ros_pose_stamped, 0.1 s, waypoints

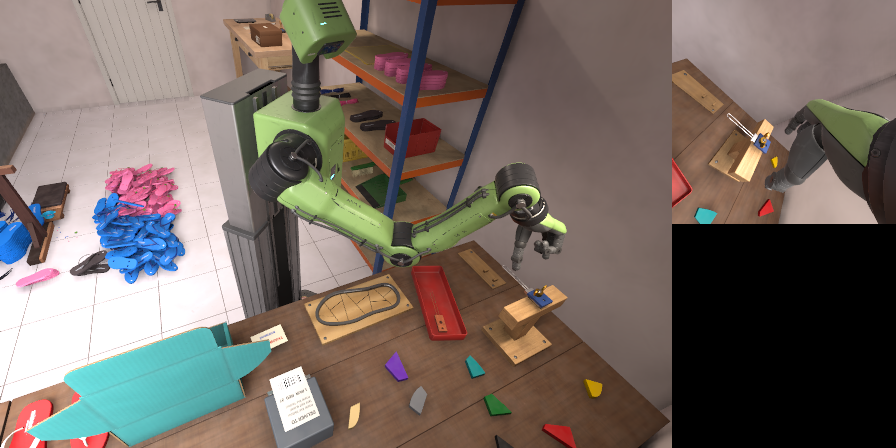R 624 -32 313, 22 -21 -95, 69 72 0, 50, tips 16 2 125, 15 92 125, 6 44 74, -10 40 66. Base. Camera 397 -666 831, -27 70 -66, 92 39 4
pose: {position: {x: 0.6240, y: -0.0318, z: 0.3128}, orientation: {x: 0.368, y: 0.917, z: -0.057, w: 0.142}}
gripper: {position: 0.0503}
thumb: {thumb_x: 0.0156, thumb_y: 0.0024, thumb_z: 0.1246}
index: {index_x: 0.0149, index_y: 0.0916, index_z: 0.1252}
middle: {middle_x: 0.0065, middle_y: 0.0438, middle_z: 0.0743}
ring: {ring_x: -0.0098, ring_y: 0.0404, ring_z: 0.0659}
base: {forward: 0.0000, left: 0.0000, turn_left: 0.000}

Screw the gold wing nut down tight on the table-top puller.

finished: true
